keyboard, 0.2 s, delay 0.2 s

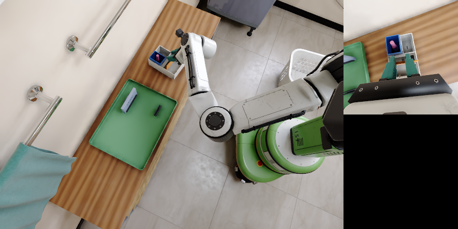R 47 827 558, -52 78 34, 55 0 83, 27. Base. Camera 937, 5 95 30, 100 -6 0

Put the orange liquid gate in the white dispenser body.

> a1 f16 x6
